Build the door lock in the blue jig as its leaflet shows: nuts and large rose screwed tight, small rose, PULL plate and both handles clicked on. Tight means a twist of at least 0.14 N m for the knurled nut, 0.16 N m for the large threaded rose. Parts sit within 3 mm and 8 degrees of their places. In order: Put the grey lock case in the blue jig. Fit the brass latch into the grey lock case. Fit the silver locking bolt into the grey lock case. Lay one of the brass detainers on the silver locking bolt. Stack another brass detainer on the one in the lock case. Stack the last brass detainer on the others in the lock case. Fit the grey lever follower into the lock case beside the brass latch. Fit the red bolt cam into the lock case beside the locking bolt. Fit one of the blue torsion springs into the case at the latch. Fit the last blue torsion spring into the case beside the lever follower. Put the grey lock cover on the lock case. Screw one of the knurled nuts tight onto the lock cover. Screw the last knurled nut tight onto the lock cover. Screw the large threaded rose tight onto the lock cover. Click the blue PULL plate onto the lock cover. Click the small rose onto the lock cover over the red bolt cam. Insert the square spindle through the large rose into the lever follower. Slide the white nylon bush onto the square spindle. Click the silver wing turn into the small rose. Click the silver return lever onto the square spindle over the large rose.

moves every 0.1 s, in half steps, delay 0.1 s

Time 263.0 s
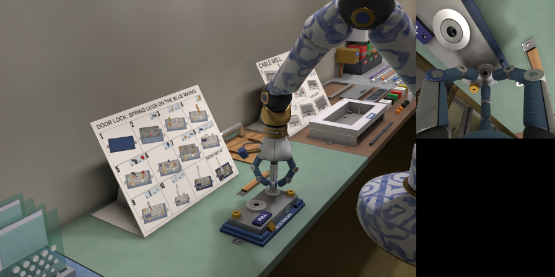C521 R537635516500600500517500599030t500477632i520511632m480511632e569515468

hold
R500490500
R500480500
R502484499
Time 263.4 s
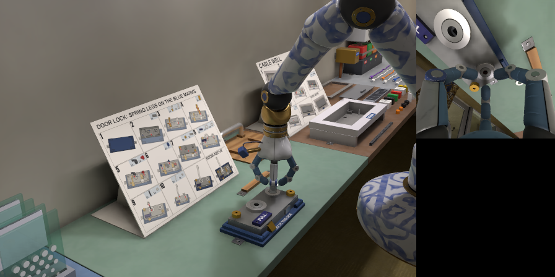C521 R537633516500600500517500599031t500477632i520512632m480512633e570514467

hold
hold
hold
B506496500
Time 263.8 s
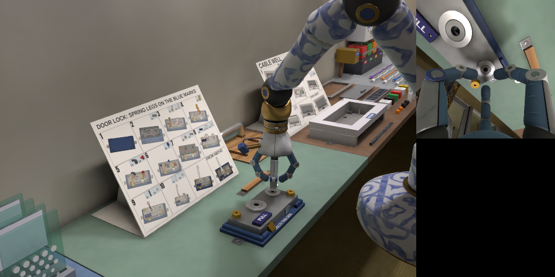C521 R537632516500600500517500599031t500477632i520512632m480512633e570514467

B516488500
B526481500
R498500505 B531478500
B531478500
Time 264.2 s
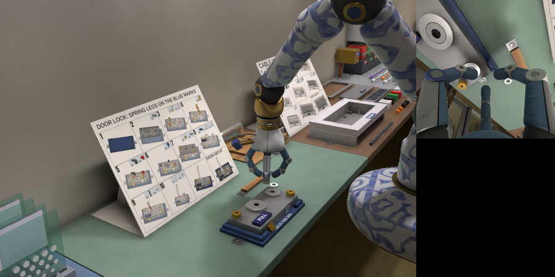C521 R531632527500600500517500599031t500477632i520512632m480512633e565514478

B525482500
B515489500
hold
hold
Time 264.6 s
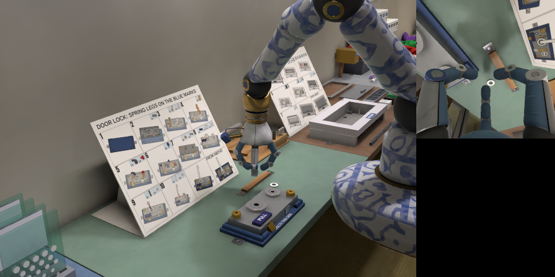C521 R527632535500600500517500599031t500477632i520512632m480512633e560514485

hold
hold
hold
hold
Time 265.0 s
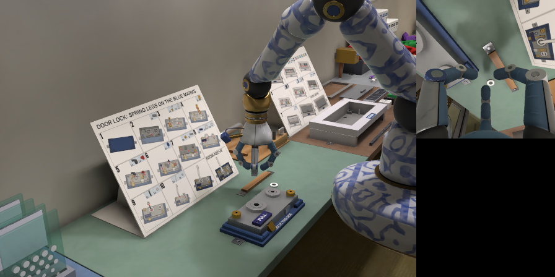C521 R527632535500600500517500599031t500477632i520512632m480512633e560514485

hold
R500500504
R499502514499502498500e495502516
R498504526498504496500e490504533
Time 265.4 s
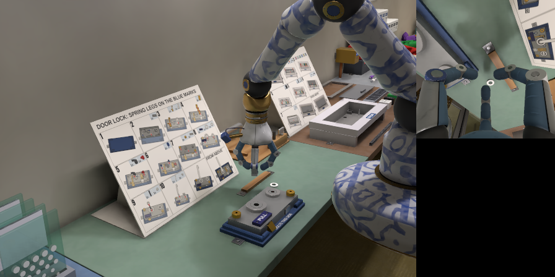C521 R527632536501600500517500598031t500477632i520512632m480512633e560514487

R500504538495506496500e491504546
R502504549495506496500e490504558
R503504560495508496500e493506567
R504502571495510496500e497506579
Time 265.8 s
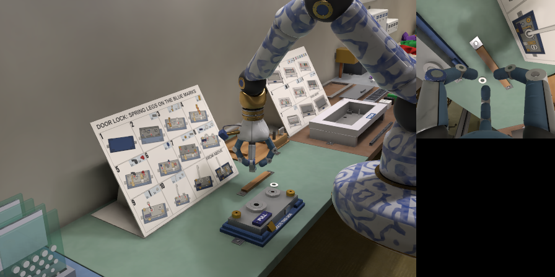C521 R527633546504600497522502597031t500477632i520512632m480512633e558515499

R508500582495512496500e504506587
R513498591496512497500e514506593
R518494597497514499500e524506596
R525488605498516501500e533506596
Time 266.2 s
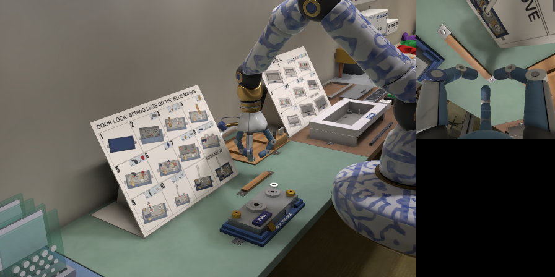C521 R529633565507600493531504595031t500477632i521512632m480512633e560517519

R531484613501518502500e543506593
R538480613504518503500e551506586
R546476611505518504500e556504579
R551474607506520506500e558504569
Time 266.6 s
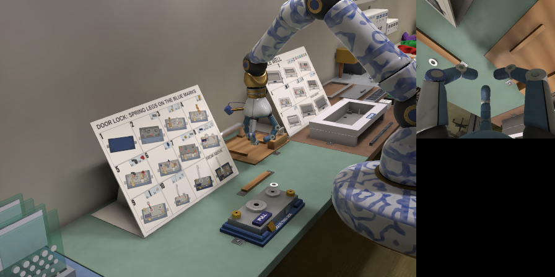C521 R538628592504600494545504589031t500477632i521512632m480512633e570518538

R553474599507518505500e557504560
R552474588506516503500e556502549
R549474574506516503500e548502538
R542478557506512503500e538500525
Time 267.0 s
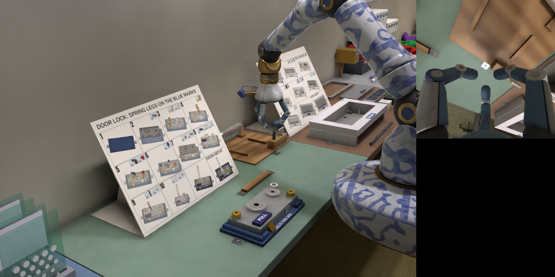C521 R547623609501600497555502583031t500477632i521512632m480512633e581519549

R530484538505508502500e529500516
R517490523e516500509
R507496510502502499500e506500503
hold
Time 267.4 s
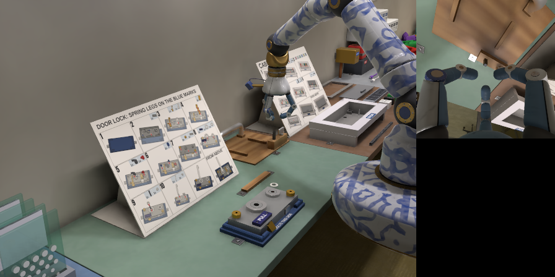C521 R552621615500600500558500581031t500477632i521512632m480512633e585519552

hold
hold
R497524499
R496548497
R497558499
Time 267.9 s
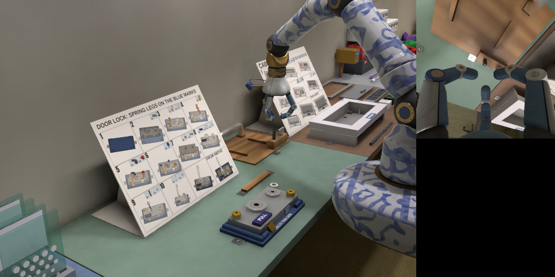C521 R551626615500600500558500581031t500477632i521512632m480512633e584522553

R499554498501500502500
R499548498
R500536500
R500522500
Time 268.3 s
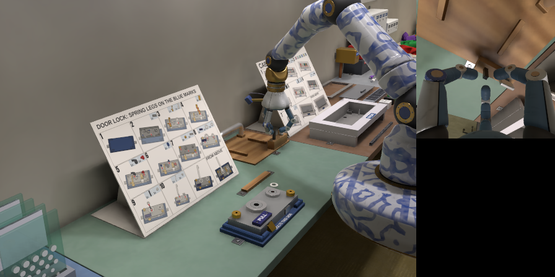C521 R551635615500600500558500581031t500477632i521512632m480512633e582526556

hold
hold
hold
Rt500506500i496498500m504497500
hold
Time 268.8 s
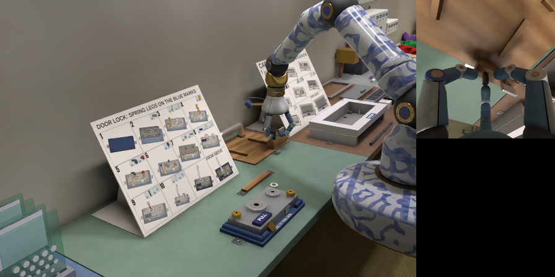C521 R551637615500600500558500581031t500477632i520512632m480512633e582526557

Rt500505500i496498500m504497500
Rt500504500i496498500m505498500
Rt500503500i496497500m505498500
Rt500503500i496497500m505498500
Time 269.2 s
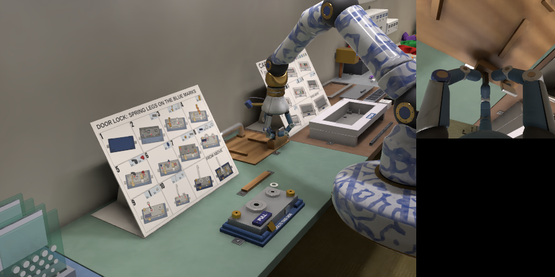C521 R551637615500600500558500581018t500484633i515509632m485508633e582526557

Rt500504500i496497500m505497500
Rt500504500i496498500m504497500
Rt500504500i496498500m505497500
Rt500504500i498499500m501499500
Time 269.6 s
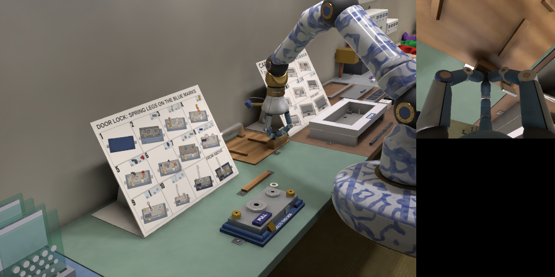C521 R551637615500600500558500581007t500488633i511506633m491505633e582526557

Rt500501498i498499498m503498497
Rt500502497i495497496m506497495
Rt500503497i493496495m507496494
Ri494497496
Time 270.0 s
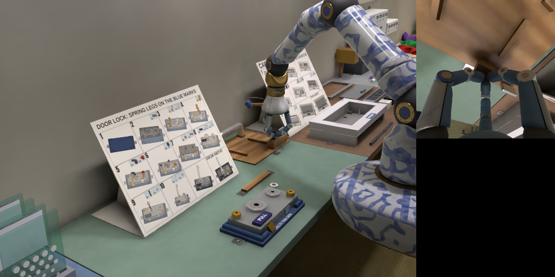C521 R551637615500600500558500581006t500489632i511506632m492505632e582526557

Rm506497496
hold
hold
R500470500
R499440498
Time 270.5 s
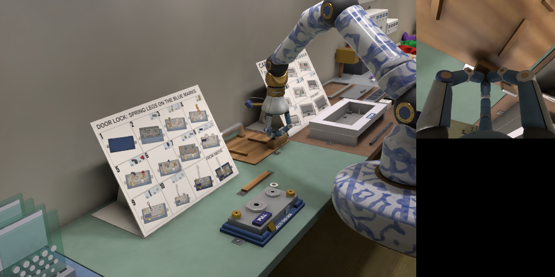C521 R551636615500600500558500581006t500489632i510505632m492505632e583525556

R499418494
R498410488
R494410472
R490418451
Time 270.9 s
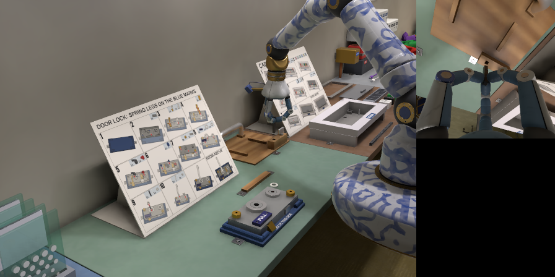C521 R551618612499600501558500581006t500489632i510505632m492505632e586516548

R482438424
R474462401499498498500
R468488386
R469508380
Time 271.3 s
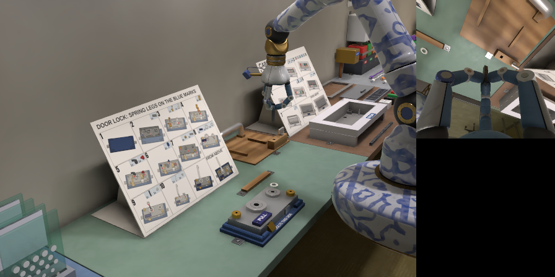C521 R546607594500600501558499582006t500489632i510505632m492505632e588505533

R469518378498498501500
R468520377
R469518376
R469518378e504486461
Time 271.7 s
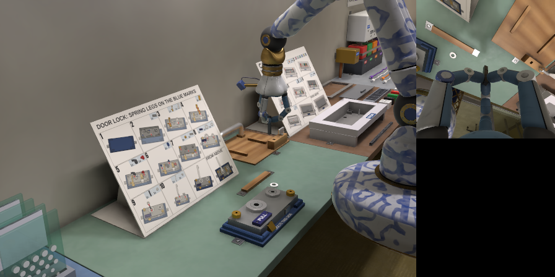C521 R539611565499600501557499582006t500489632i510505632m492505632e588500521

R468520377497498499500
R468520377
R468518377
R469518378
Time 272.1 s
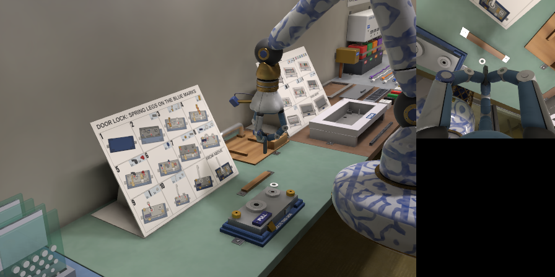C521 R534615541500600501556499583006t500489632i510505632m492505632e588498513

R471518379498498501500
R469518378
R469518378
R471520386
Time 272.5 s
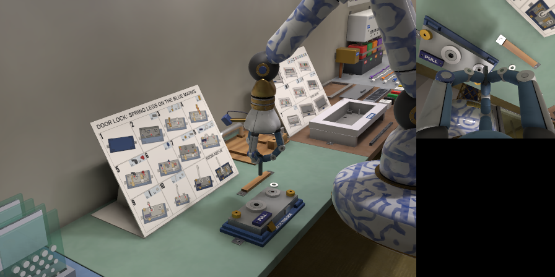C521 R526620511500600501555499583006t500489632i510505632m492505632e583499505

R480524416498498501500
R488528448
R495518478
hold
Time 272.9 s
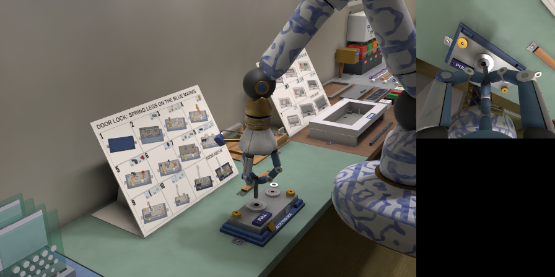C521 R524625498500600501555500584006t500489632i510505632m492505632e577501501

R500500500
hold
Ri494497496m505497497
hold
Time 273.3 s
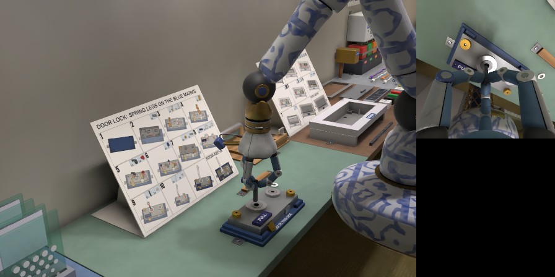C521 R523625498499600500555500584006t500489632i510505632m492505632e577501501

hold
R499498503
hold
hold
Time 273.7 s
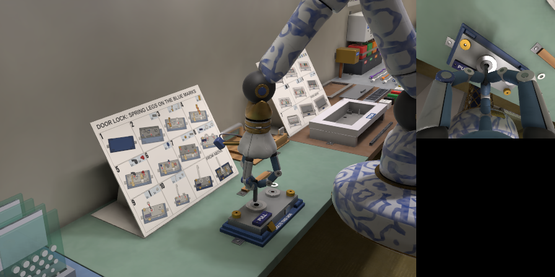C521 R523625498499600500555500584006t500489632i510505632m492505632e577501502

R500500500
hold
R503502501499502498500
R505502502499508498500
R504504503497508499500
R502504504497504499500
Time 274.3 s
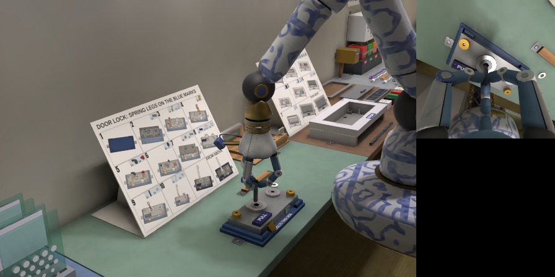C521 R524625499500600499558501581006t500489632i510505632m492505632e577501502

R501504502
R500504500
R500510500
R500518500
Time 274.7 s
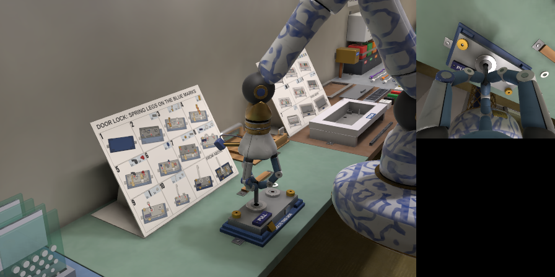C521 R524627499500600499558501581006t500489632i510505632m492505632e576502502

R502524499
R502524499
R500518500
hold
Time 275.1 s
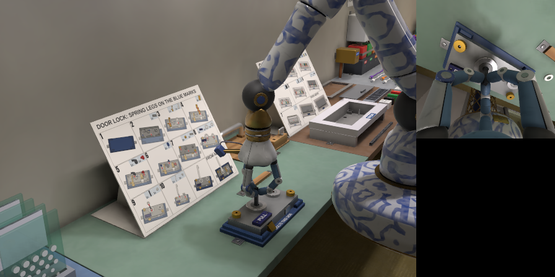C521 R524631499501600499558501581006t500489632i510505632m492505632e572504502

hold
hold
R500512500
R500524500
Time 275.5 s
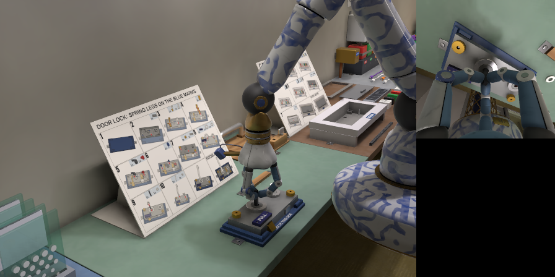C521 R524632499500600499558501581006t500489632i510505632m492505632e571505502

R500518500
hold
hold
hold
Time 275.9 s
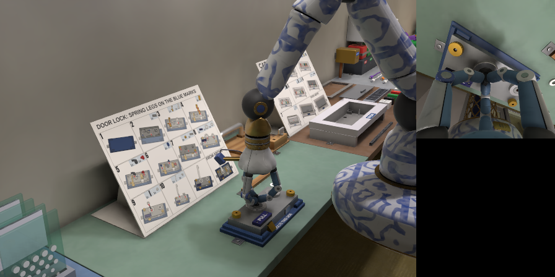C521 R524635499500600499558501581006t500489632i510505632m492505632e570506503

Rt500503498i496498497m504498497
Rt500501499i498499499m501499499
Rt500499500i501500500m499500500
Rt500498500i501501500m499501500
Rt500498500i502501500m499501500
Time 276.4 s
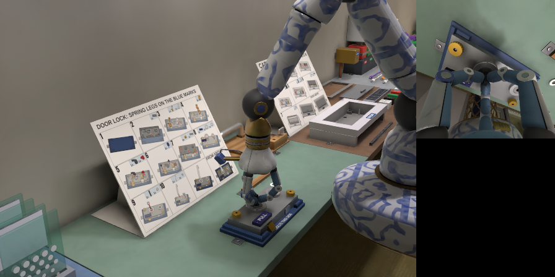C521 R524635499500600499558501581008t500487632i511506632m490505633e570506503

Rt500498500i502501500m498501500
Rt500496500i504503500m494503500
Rt500496500m495503500
hold
